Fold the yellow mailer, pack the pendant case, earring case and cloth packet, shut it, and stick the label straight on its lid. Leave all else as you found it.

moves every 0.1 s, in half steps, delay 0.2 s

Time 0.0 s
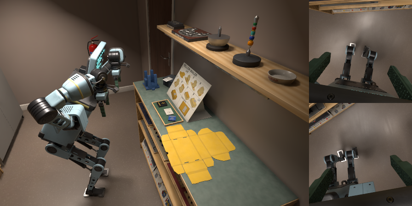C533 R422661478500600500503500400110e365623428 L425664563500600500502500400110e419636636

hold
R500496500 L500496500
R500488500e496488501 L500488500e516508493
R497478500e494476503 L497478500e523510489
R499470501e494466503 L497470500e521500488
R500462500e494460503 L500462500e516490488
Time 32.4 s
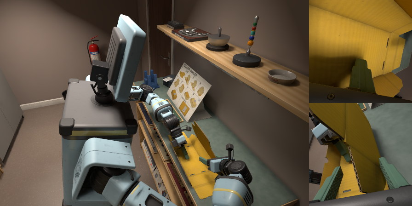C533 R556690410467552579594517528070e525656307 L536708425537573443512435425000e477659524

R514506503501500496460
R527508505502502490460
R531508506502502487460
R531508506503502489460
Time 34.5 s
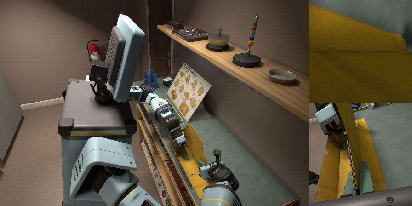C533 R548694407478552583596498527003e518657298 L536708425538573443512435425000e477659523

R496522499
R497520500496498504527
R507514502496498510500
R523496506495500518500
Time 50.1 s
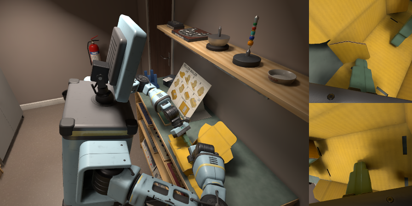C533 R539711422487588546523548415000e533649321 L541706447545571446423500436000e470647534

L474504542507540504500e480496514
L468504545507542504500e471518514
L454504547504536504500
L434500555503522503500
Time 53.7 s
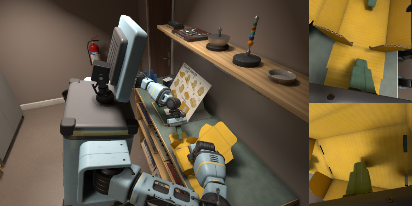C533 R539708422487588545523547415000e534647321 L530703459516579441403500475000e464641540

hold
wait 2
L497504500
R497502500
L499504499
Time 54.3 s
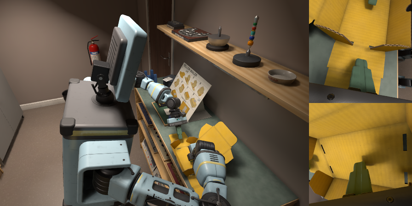C533 R539708421487588545523547415000e534647321 L530703459516579441403500475000e464641540

hold
hold
R503474492496484493540 L494496531524508505500
R506446483490468484540 L487490565545514509500
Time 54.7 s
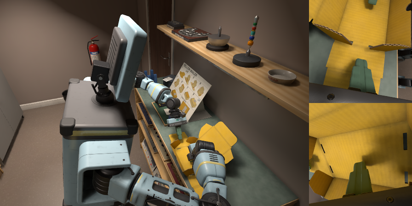C533 R539708421487588545523547415000e534647321 L530703459516579441403500475000e464641540

R506428480488460479540 L487486579555516511500e521442493
R505428479488456479540 L486492578556514512500e526448486
R507440479488452479540 L489504566551510509500e526464484
R509458478488448481540 L489518552542506506500e526478484
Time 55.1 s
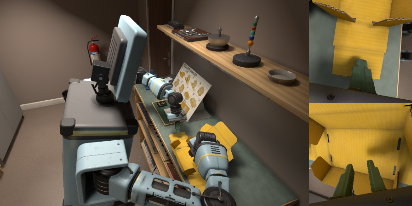C533 R540696418489593536548537421033e535640321 L527702472506595468401501484000e466633539

R506482475486444486540 L491536537534504506500
R508492473488442484540 L495540524523502503500
R506502475489440486500e503484509 L497538511513500502500
R506506475488440487500e501484510 L497530503
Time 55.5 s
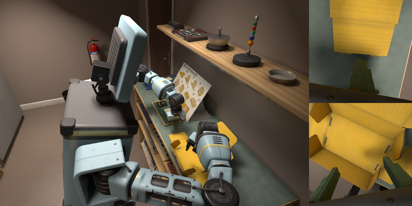C533 R542688412490597522584520449098e537632323 L525708483500600498401500488000e472629535

R508504476488440487500e501488510 L500516500
R510506476488440487500e503492509 L500512500
R512510475488440487500e503494506
R510506476488442487500
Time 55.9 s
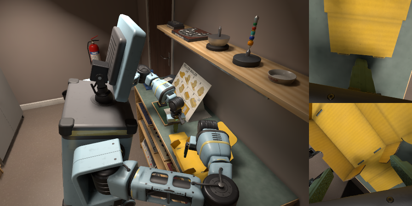C533 R543688407493599510599509486109e537629325 L525710483500600500401500488000e473630534

R509512483490456490500
R506524489494474494500
R504532496497488497500
R503532500
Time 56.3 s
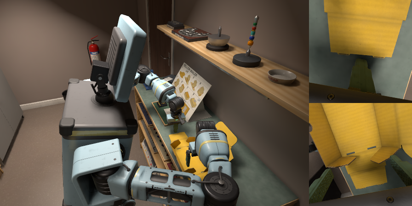C533 R545691402499600501597501523109e537628325 L525710483500600500401500488000e473630535

R501530501
R503524500
R501520499
R500520500500500500500
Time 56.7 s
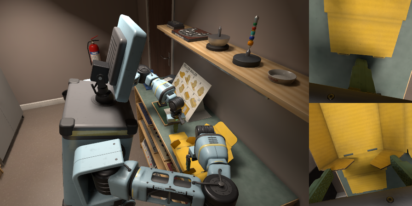C533 R545697402499600500596501526109e537631326 L525710483500600500401500488000e473630535

hold
hold
R501520499 L506510492
L510508482500502500500
L512508475
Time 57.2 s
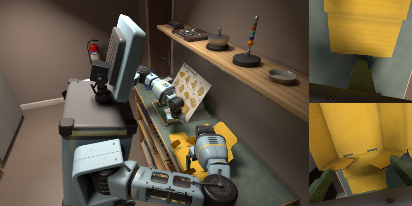C533 R545697402499600500596501526109e537632326 L525710483500600500401500488000e474630534

L510510476
R500522497 L507508485500500494500
L507506487499500487500
L507504487499502476500
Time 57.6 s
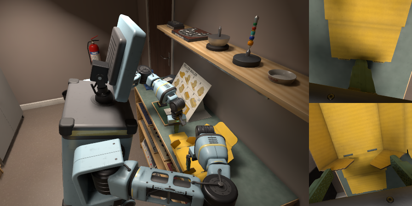C533 R545697402499600500596501526109e537632326 L526710481500600501401500489000e476630533

L507500487499502467500
L504498487495498463500
L503494486487496463500
L502490484472488468500
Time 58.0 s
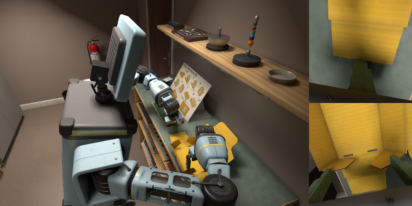C533 R545697402499600500596501526109e537632326 L526710480523597503403523488000e470631537

L503484483459480475500
L505480482451476484500e436512531
L505478479444478490500e439508526
L503476477442486498500
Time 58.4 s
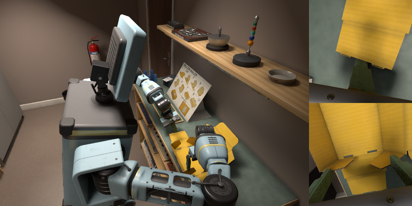C533 R545697402500600500596500526109e537632326 L526708479540591487411536471000e460634543

L505472479445494503500
L506470480450500506500
L509470480459504509500
L514476483468504525500e516514493
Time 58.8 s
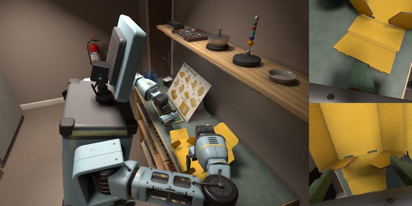C533 R545697402500600500596500526109e537632326 L527702475543579456415519451000e448635547

L519482482474502545500e543518484
L515484478478488549500e547506482
L509488475485468548500e537490487
L503494475492454544500e527480491
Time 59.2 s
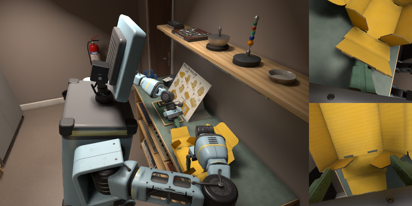C533 R545697402500600500596500526109e537632326 L529697471525574437414487451000e451637546

L500494475496448540500
L503494475499446537500
L508492476499444534500
L509492478501442533500
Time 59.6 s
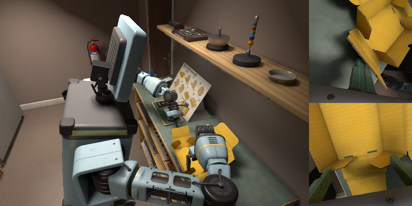C533 R545697402500600500596500526109e537632326 L529694465522579442450458424000e459632543

L509494478502440531500e533462482
R500522497 L509494478504440530500
L509492478504442530500
L506496486502460520500
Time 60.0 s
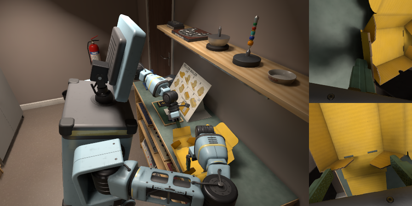C533 R545697402500600500597500526109e537632326 L530693461526584453492453412000e464627541

hold
hold
L503502500499500501500
hold
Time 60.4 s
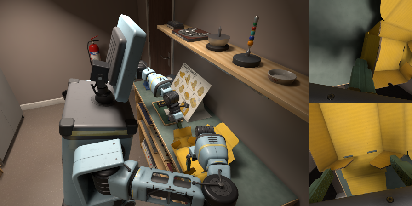C533 R546697402500600500597500526109e537631326 L531692459526588461518456412000e469622537

hold
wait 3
L506500500
hold
hold
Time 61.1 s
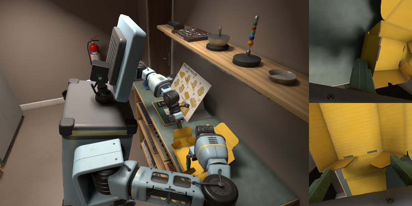C533 R546697402500600500597500526109e537631326 L531692459526588460518455413000e469623537

R499522499499500501460 L504502499500500500536
R499522499499500501460
R497522497500500500460
R497520497501500501461
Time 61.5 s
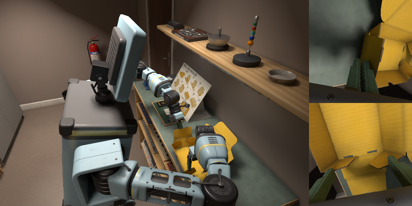C533 R546697402500600500597500526094e537631326 L532692459526588460518455412012e469623537

R499516499 L500500500
hold
L501502499503500500500
R501510501 L507500496521496496500
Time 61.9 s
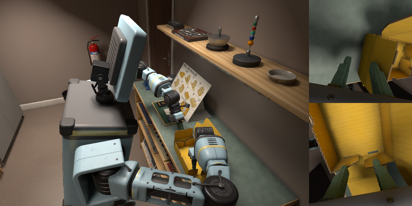C533 R545698402500600500596500526047e537632325 L532691459526588460518455412036e469623537

R500512503 L516496493544492491500e556452452
R500514503 L521492485550490485500e569446433
R499516504 L523492478544490485500
R498518507 L523496475537492484500
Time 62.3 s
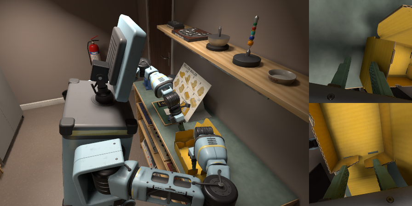C533 R545699402500600500597499526047e537632326 L534690457533593485520478405036e479615528

R498520507 L525498474533494482500
L525504474524494479500
R500520503 L527510471516496476500
L527518471510500473500
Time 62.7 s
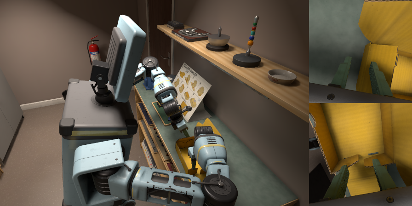C533 R545699403501600500597499526046e537633327 L538689453544589508524497403035e488611517

L526526478508500470500e526522461
L520532486505500473500
L517534495505500479500
L511540500504500487500
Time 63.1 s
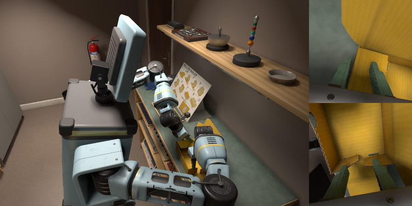C533 R545699403501600500597499526046e537632327 L543694447563576516525500403036e496615505

L507538502502500493500
L504536501
L503538503501500499500e506522492
L501528501
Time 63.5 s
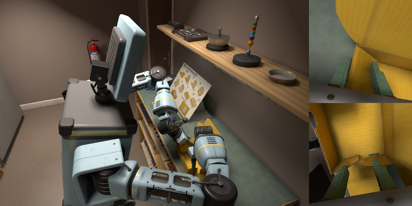C533 R545699404501600500597499526046e537632327 L545700447568571517525500403037e498620503

hold
hold
hold
L500506506500500503490
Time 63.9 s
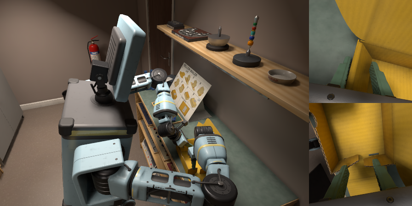C533 R545699404500600500597499526046e537632327 L545703447569570517525500403037e499623502

L498506513500500503490
L498506516500500500490
L498506516500500500490
L500506514501498501490
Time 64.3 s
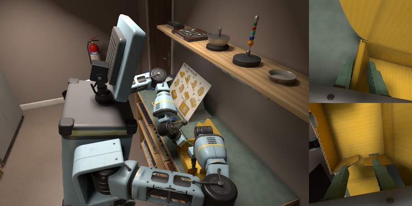C533 R545699404500600501597499526046e537632327 L544704448569570516524499403025e498623504

L498508513503496503490
L500508511504496504490
L500510508504496504491
L500510508504496504497
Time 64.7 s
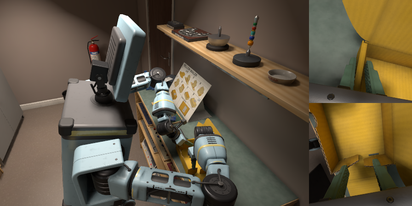C533 R545699404501600501596499526046e537632327 L544703449570570514523497403017e497624505

L500512506506496506497
L501516504
L503518506
L503522506503498503496
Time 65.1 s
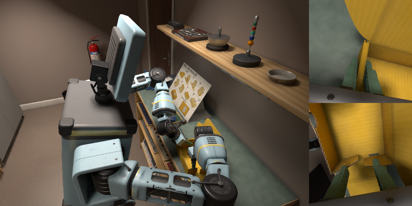C533 R545699404500600500596499526046e537632327 L544704449569570516523499403013e497624505

L501526504506498503508
L501530504510496504500e513512476
L501528504511494506497e515510475
L503530503508496503497e512514480
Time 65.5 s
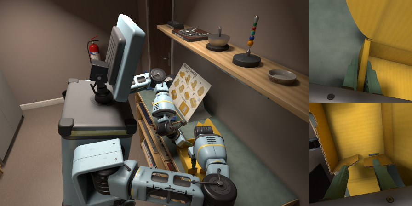C533 R545699404501600500596499526046e537632327 L544706450569570516523500403013e497625505

L503530503
hold
L503528503506496500496
L503526503507496499508
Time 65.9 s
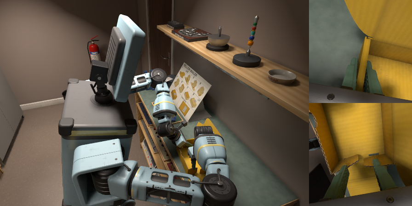C533 R545699404501600500596499526046e537633327 L544707450568572517522503403013e498624503

hold
hold
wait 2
L506516503503494494490
L506510503500494494500
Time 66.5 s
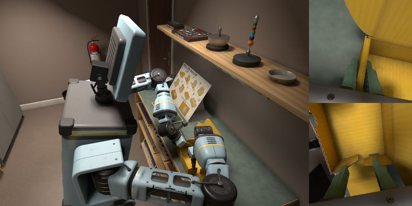C533 R545699404501600500596499526046e537633327 L544707450567572518522503403013e499624503

L506502503500496494494
L506494503500494494495
L506488503500494494495
L506486503503496494495
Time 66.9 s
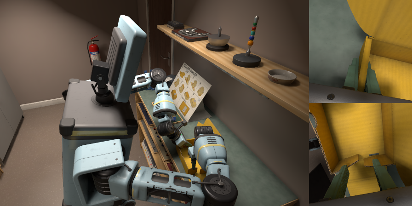C533 R545699404500600500596500526046e538633327 L543706450567573515523499403009e498624505

hold
hold
hold
L506502503499496493508
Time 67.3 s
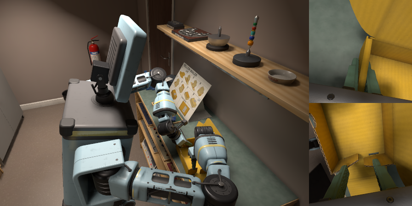C533 R545699403500600500596500526046e537633327 L543705450567573517523501403009e498623505

L506506503
L504512501500498497508
L504514501503498497500
R499520499 L504516501506498500500
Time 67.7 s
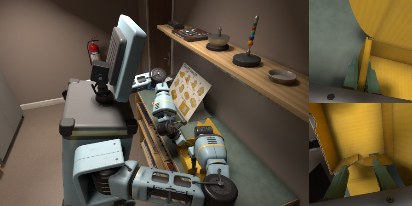C533 R545699404500600500596499526046e537633327 L544706450568571516523500403010e498624505

L504518501507496502500e510506479
L504524501507496502500
L503528500508496500500
L503526500508496500508
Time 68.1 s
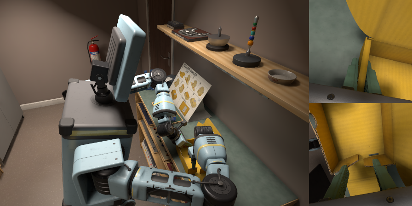C533 R545699404501600501596499526046e537633327 L544707450568571517523502403011e498624504

L503526500506496500500
hold
hold
hold
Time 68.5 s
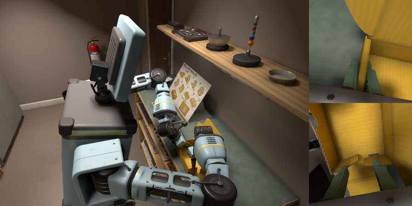C533 R545699404501600501596499526046e537633327 L543707450567572518522503403011e498624504

hold
R500504497 L504520501504496496490
R502492493e499488496 L504518504
R506490475 L503516506
R511496459
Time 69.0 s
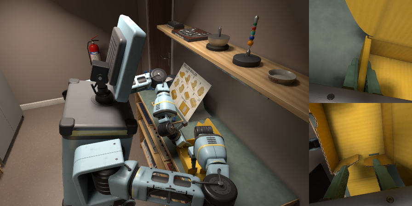C533 R545698403500600500596500526047e537632327 L543707450567573517522502403010e498624504

R509510463
R509520478
R504530493
R501536501
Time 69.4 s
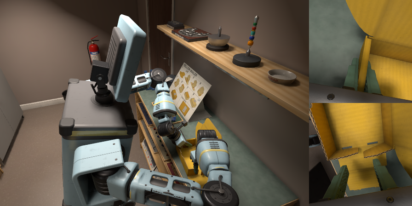C533 R547699396500600501596500526047e535632320 L543707450567573516522502402009e498624504

R497528514
R495518527
R492508538
R489504546
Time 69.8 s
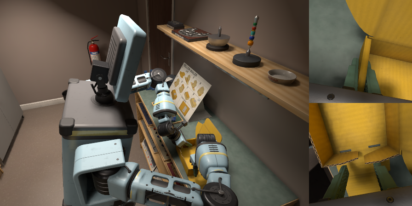C533 R546704399500600500596500526047e536635323 L543707450567573517522502402009e498624504

R489502549e512498547
R488502545
R494502528
hold
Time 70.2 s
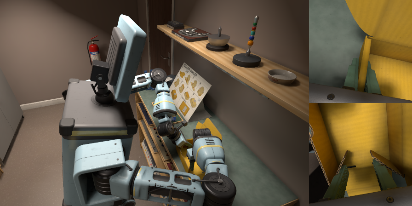C533 R543705409500600500596500526047e538635333 L543707450567573517522502403009e498624504

hold
hold
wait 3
R503504500
hold
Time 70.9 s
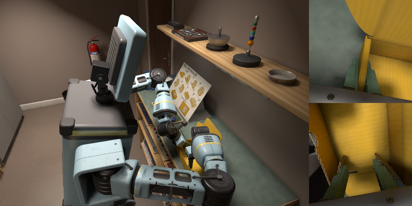C533 R543705410500600500597500526047e539635334 L543707450567573517522502403009e498624504

R503502500
hold
R504502499499500501540 L506516506
R514502503 L517516509
R525502506500500500500 L529516513
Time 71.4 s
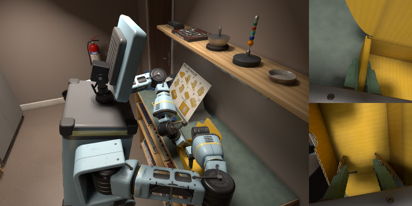C533 R543705410499600500596501526051e539636334 L543707450567573517522502403009e498624504

R530502508 L535518516
R524502508 L535518519e509508483
R514502503 L527518519
hold
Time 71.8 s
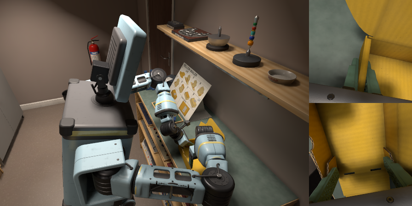C533 R548705411500600500597500526085e539636335 L548707450567573515521502402009e498624505

hold
R500502500500498500490 L508518514
R500502497500498500490 L505520514
R506500477500502500490
R514496456499504501490
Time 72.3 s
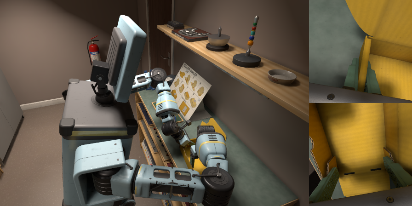C533 R549705411500600500597500526075e539636336 L549707451567573516522502402009e498624504

R518494444501504501460
R521496438504502501460e486490439
R520498434508498503460
R521498430511492503464
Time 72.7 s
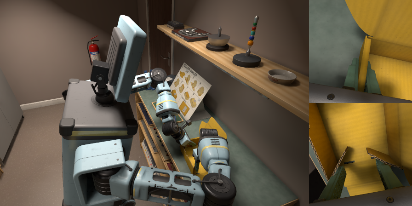C533 R552704402499600501597500524043e537635325 L549707451567573517523502403009e498624504

R520502428513490504500
R520500428513490504500
R520500434511490503500
R518504438506490503500
